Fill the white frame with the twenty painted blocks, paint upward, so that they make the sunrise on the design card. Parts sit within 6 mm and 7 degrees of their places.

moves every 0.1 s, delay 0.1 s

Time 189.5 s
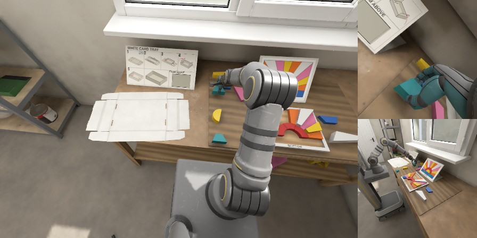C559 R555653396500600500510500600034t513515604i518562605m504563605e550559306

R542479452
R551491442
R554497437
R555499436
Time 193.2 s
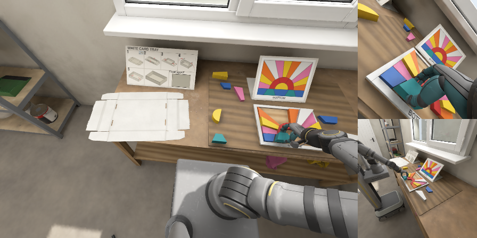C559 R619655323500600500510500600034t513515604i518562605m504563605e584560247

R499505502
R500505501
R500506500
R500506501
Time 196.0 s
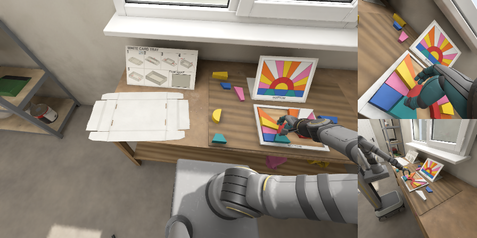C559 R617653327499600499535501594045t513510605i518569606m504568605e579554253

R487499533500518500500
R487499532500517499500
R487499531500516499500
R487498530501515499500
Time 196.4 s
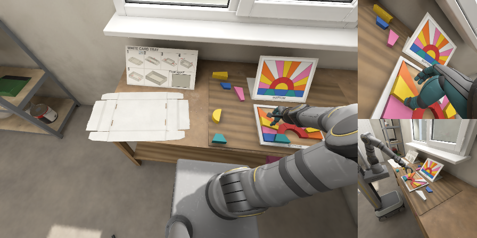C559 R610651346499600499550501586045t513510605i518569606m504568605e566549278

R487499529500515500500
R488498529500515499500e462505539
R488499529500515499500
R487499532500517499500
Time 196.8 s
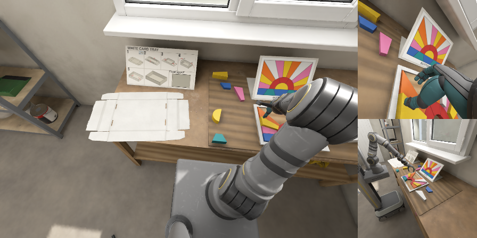C559 R605651356499600500565501576045t513510605i518569606m504568605e554550291

R484499542500523499500e450522545
R479499553500528499500e443533549
R475498564500534498500
R471498572500538498500
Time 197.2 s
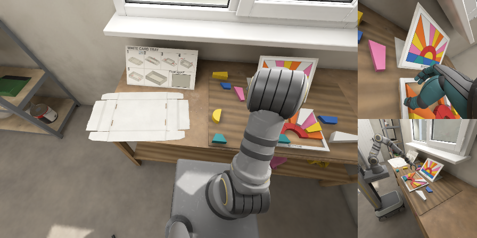C559 R600651370498600500583502555045t513510605i518569606m504568605e537559307

R469502572500538499500
R470509564500534499500
R477516546501525499500
R486519526501515499500
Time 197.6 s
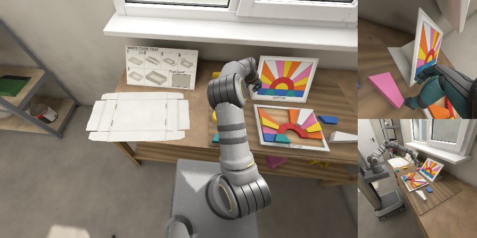C559 R590651393500600499599500516045t513510605i518569606m504568605e530582321

R494516512501507500500
hold
hold
hold
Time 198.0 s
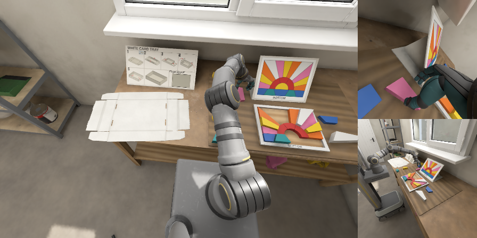C559 R588656397500600500600500506045t513510605i518569606m504568605e531588324

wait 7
R501500499
hold
hold
hold
R500504499t500498500i500501500m500502500
R500510499500499500500
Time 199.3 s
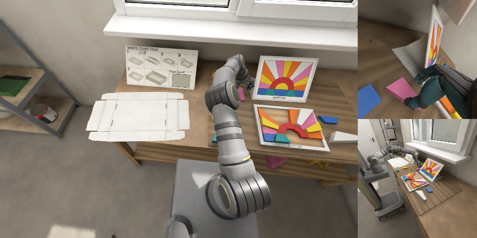C559 R588656397500600500600500507046t513510605i518569606m504568605e531588324

R500517499t500499500
R501520499i500501500
R501518500
R501514500
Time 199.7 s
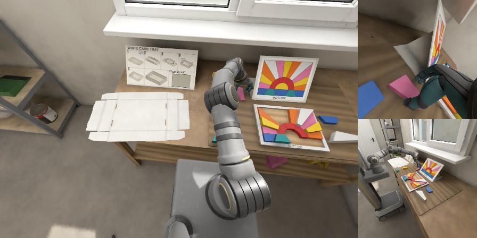C559 R588663397500600500600500507048t513509605i518570606m504570605e531590324

R500508500
hold
hold
hold
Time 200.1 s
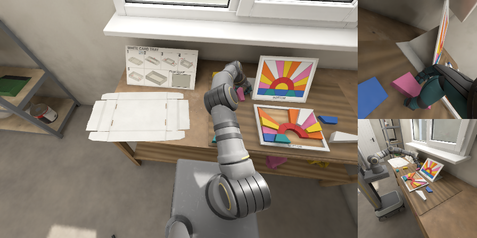C559 R588665397500600500600500507048t513509605i518570606m504570605e531592325

hold
Rt500505500i500496500m500495500
hold
Rt500505500i500496500m500495500
Rt500504500i500495500m500495500
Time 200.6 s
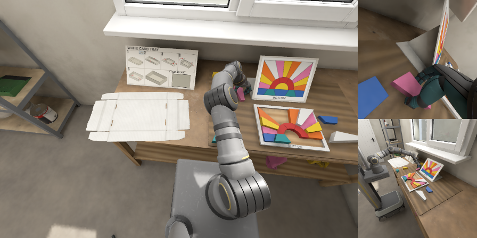C559 R588665397500600500600500507040t513513605i518566606m504566605e531591325

Rt500504500i500495500m500495500
Rt500504500i500494500m500495500
Rt500504500i500499500m500495500
Rt500499500m500497500
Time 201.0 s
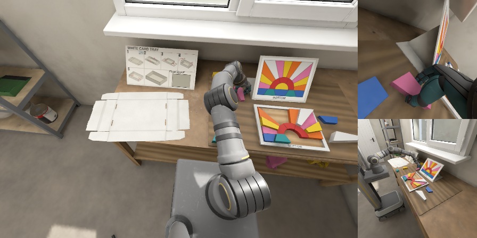C559 R588665397500600500600500507034t513514605i518563606m504560606e531591325

Rt500504499i500496499m500499499
Rt501509499i500492499m500498499
Rt501513498i500491499m500497499
Rm500497499
R501494500t501512498i499491498m500496499
R501484500
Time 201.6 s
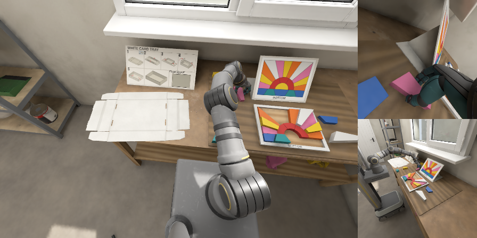C559 R588665397500600500600500507032t513516605i518561606m504560605e531591325

R503470495
R508458487500499500500
R519457471500498500500
R531468452500497500500
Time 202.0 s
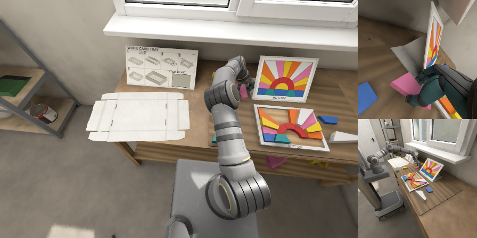C559 R590653393500600501600500508032t513516605i517561606m504560605e530582321

R542482440499497500500
R552494436499497500500
R560500441499497500500
R567504448500496500500
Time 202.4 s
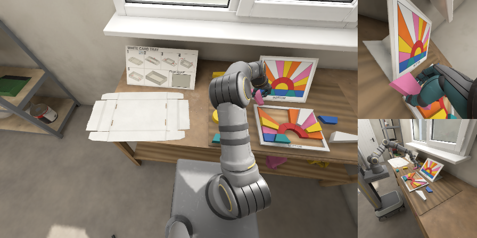C559 R609649371500600500599500513032t513516605i517561606m504560605e533569315

R566507457500496500500
R559513465500496500500
R543517475500496500500
R526519485
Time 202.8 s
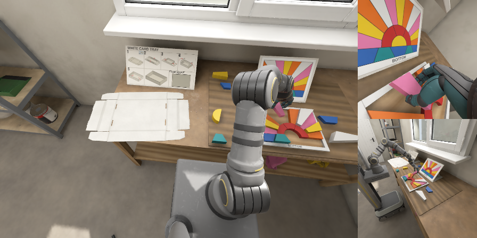C559 R627653361500600500599500517032t513516605i517561606m504560605e546566313

R511516494
hold
hold
R500501500
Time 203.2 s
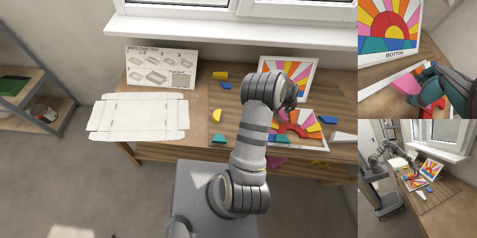C559 R629657359500600500598500518032t513516605i517561606m504560605e549568314

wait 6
R501500500
R502502500501500501500
R502504500
R501505500
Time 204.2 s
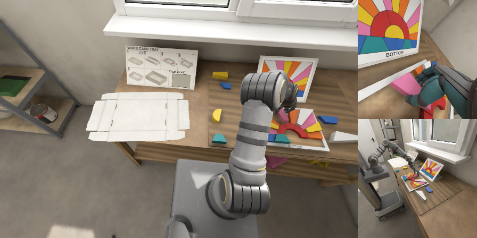C559 R630657359500600501598500518032t513516605i517561606m504560605e550568314

R500505499
R500505498t500512497i501492498
R501505498
R501506499
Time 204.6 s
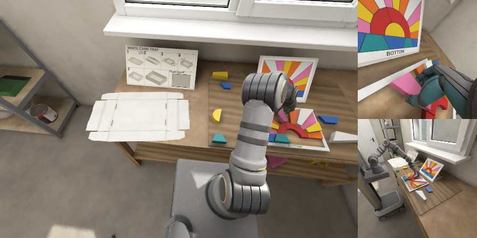C559 R630659359499600501598501518032t512516604i518561605m504560605e551569314

R501506500
R501506501
R501505501
R501505501
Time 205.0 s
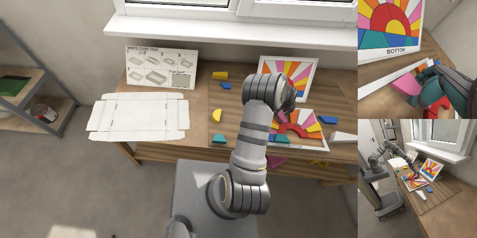C559 R630661359499600501598501518032t512516604i519561605m504560605e551570315

R501503500
hold
hold
R500500500
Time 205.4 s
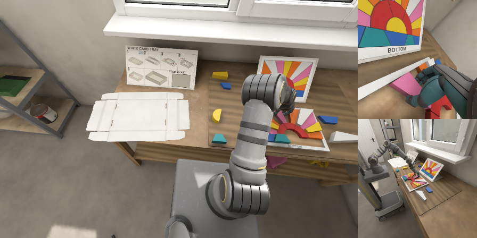C559 R630662359499600501598501518032t512516604i519561605m504560605e551571315

Rt502512498
hold
hold
hold
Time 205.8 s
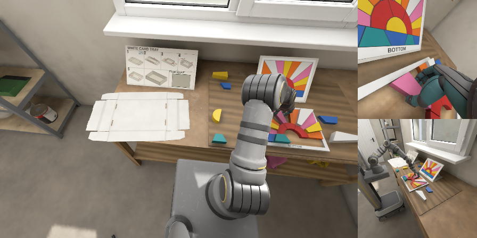C559 R630662359499600501598501518032t512516604i519561605m504560605e551571315

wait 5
R500499500500501500500
R500499500500502500500
R500500500
R500501500500502500500
hold
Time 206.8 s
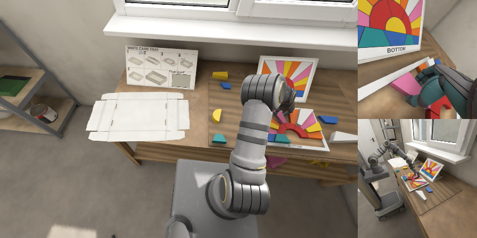C559 R630662359499600501599501517032t512516604i519561605m504560605e551571316

R500500500t503513498i499492498
hold
hold
Rt501506499i500496499m500498499
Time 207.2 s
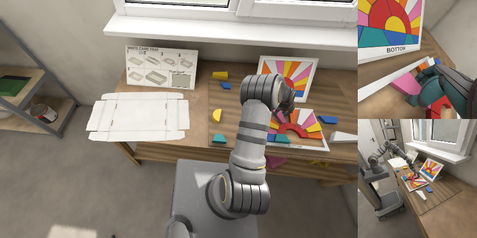C559 R630663359499600501599500516032t513516604i518561605m504560605e551571316

Rt499500500i501500500m500499500
Rt499499500i500501500m500501500
Rt499498500i500501500m500502500
Rt500498500i500502500m500503500
Rt500497500i500503500m500503500
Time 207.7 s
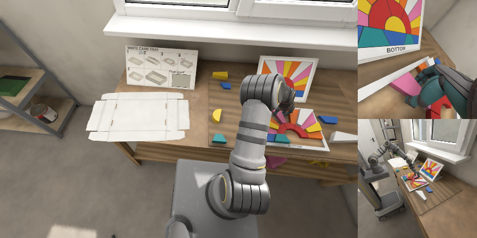C559 R630663359499600501599500516036t513513604i518563605m504561605e551571316

Rt500497500i500504500m500504500
Rt500499500m500505500
hold
Rm500502500
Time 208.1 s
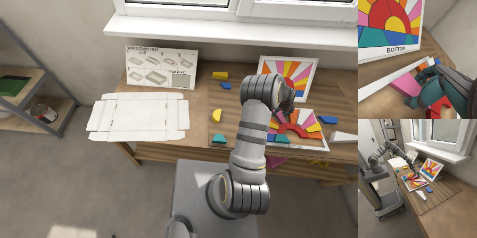C559 R630663359499600501599500516043t512511604i518566605m504567605e551571316

R500495500i499501500
R500486500
R496476503
R489466509
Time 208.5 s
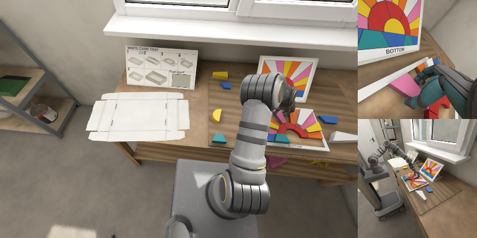C559 R630658359499600501599500516043t513511604i518567605m504567605e550569315

R475468520
R459476533
R446488542499500500500
R439495546
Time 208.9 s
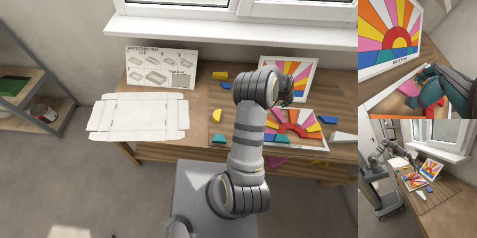C559 R618650368499600501599500516043t513511604i517567605m504567605e541567314

R438499548499501500500
R438500549
R439501550500502500500
R441500552
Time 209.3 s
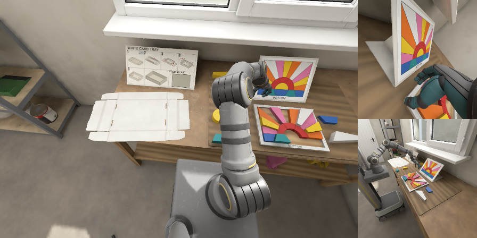C559 R597650384500600500599500515043t513511604i517567605m504567605e531574317

R443501553500501500500
R446502554
R451505550
R459510543
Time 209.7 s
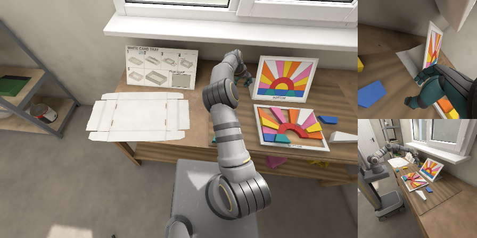C559 R578650402500600500599500513043t513511604i517567605m504567605e529587323

R470513531500499500500
R482516518
R492513508
hold
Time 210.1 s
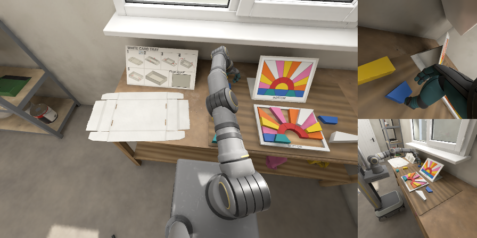C559 R570656410500600499599500514043t513511604i517567605m504567605e535599326

hold
hold
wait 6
Rt500495500i500506500m500506500
Rt500492500i500508500m500508500
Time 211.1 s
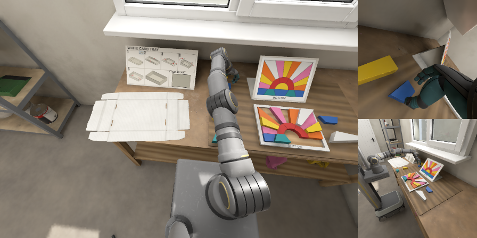C559 R570656410500600500599500514044t513511604i517568605m504568605e535600327

hold
R500500500m500504500
R500504500
R501510500i500501500
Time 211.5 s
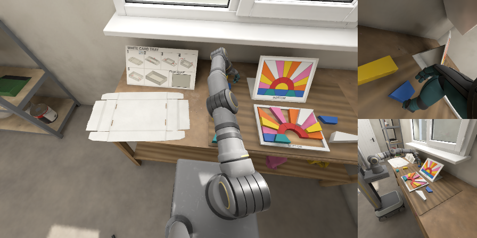C559 R570656410500600500599500514058t512504604i518575605m503575605e535600327

R501515500
R501518500
R501516500
R501513500
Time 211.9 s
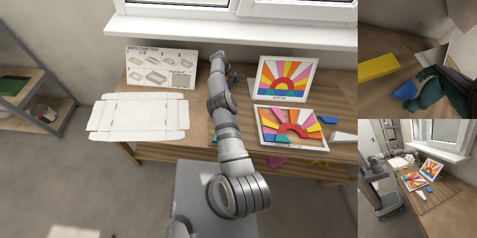C559 R570661411500600500599500514059t512503604i518575605m503575605e535603327

R500507500
hold
hold
hold
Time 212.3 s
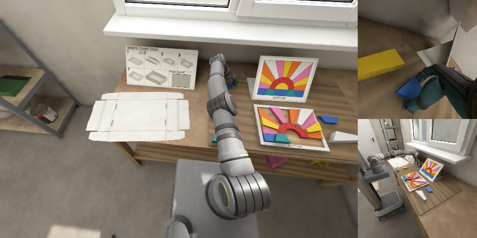C559 R570664411500600500599500514059t512503604i518575605m503575605e536604327

Rt500503500i500497500m500497500
Rt500506500i500495500m500495500
Ri500495500
Rt500505500i500495500m500495500
Rt500505500i500495500m500495500
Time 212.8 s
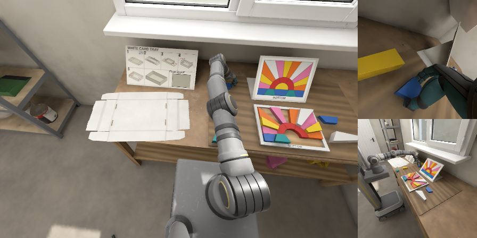C559 R570664411500600500599500514049t513509604i517570605m503570605e536604327

Rt500505500i500495500m500495500
Rt500499500i501500500m500495500
Rt500499500i500501500m500495500
Rt500501500i500499500m500499500
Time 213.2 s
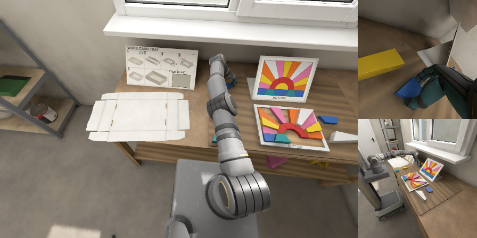C559 R570664411500600500599500514046t512509604i518569605m504565606e536604327

Rt501507500i500496500
Rt501512499i500493499m500500499
Rt501513499i500493500m500497499
R501498500t500510499
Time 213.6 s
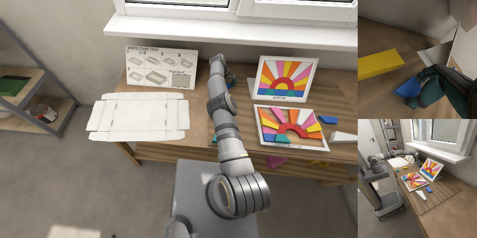C559 R570664411500600500599500514042t513512604i518568605m504565605e536604327

R501489500t500511498i499492499m500495499
R502478499t500511499i499491499
R507465493
R516459484
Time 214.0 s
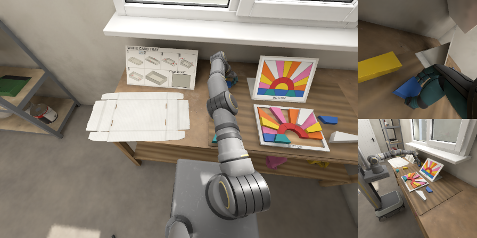C559 R571658410500600500599500514041t512512604i517567605m503564605e535600327

R532466468
R547479452
R557492442
R560498438
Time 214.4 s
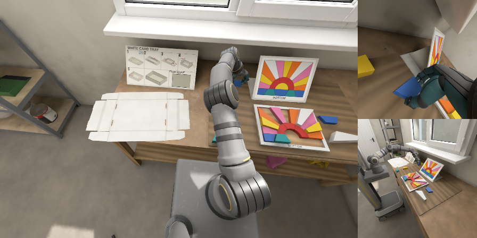C559 R587649395500600501599500515041t512512605i517567605m503564605e529581321

R561500437
R561500437
R561500438
R561500438
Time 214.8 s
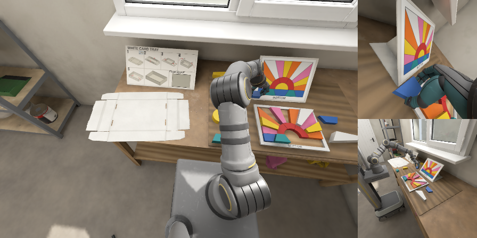C559 R605649376500600500599500515041t512512605i517567605m503564605e533569315

R561500439
R561500439
R561500439
R561500439
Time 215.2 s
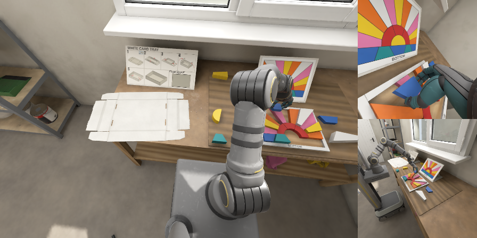C559 R626649356500600500599500514041t512512605i517567605m503564605e545563310

R561499439
R560499439500501500500
R560500440
R559501441
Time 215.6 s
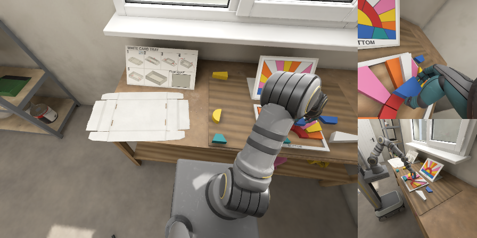C559 R646649335500600500599500514041t512512605i517567605m503564605e561559303

R553506448
R543511456
R528516472
R515517485
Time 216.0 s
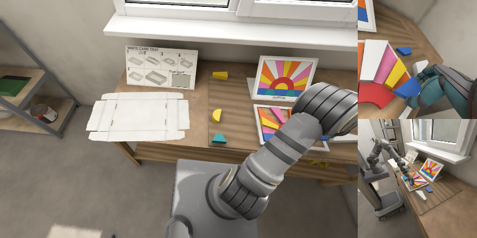C559 R665655310500600500599500513041t512512605i517567605m503564605e578564286

R505513495
hold
R500502500
hold
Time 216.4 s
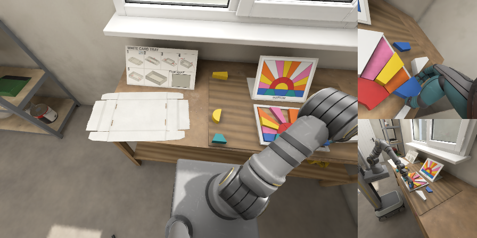C559 R667659308500600500599500513041t512512605i517567605m503564605e580565286

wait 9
R500500500
R501502499
R501504498
R501505498i501493499m500497500
R501506500
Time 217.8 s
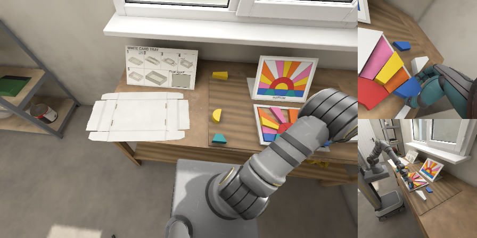C559 R664657318500600500599500514041t512512605i517567605m503564605e578563294

R500506501
R500507502
R500507501
R501506501
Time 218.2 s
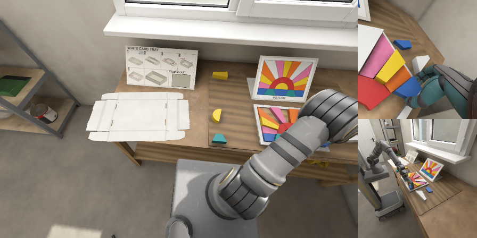C559 R667662308500600500599500512041t512512605i519567605m503564606e582567286

R501505500
R500504500
hold
hold
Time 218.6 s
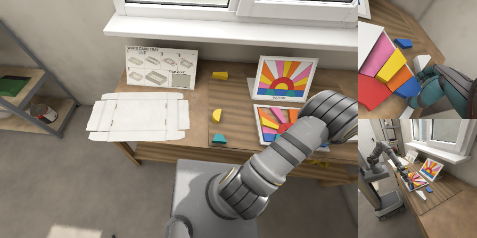C559 R667664308500600500599500512041t512512605i519567605m503564606e582568286

hold
Rt501509499i499494500
Rt500503500i500498500m500499500
Rt500499500i500501500m500501500
Rt500499500i500501500m500502500
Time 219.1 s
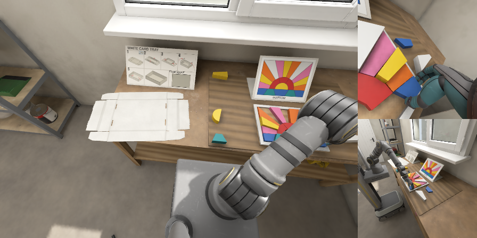C559 R667664308500600500599500512043t512511605i518568605m503565606e582568286

Rt500498500i500502500m500502500
Rt500498500i500502500m500503500
Rt500495500i500505500m500506500
Rt500496500i500503500m500506500
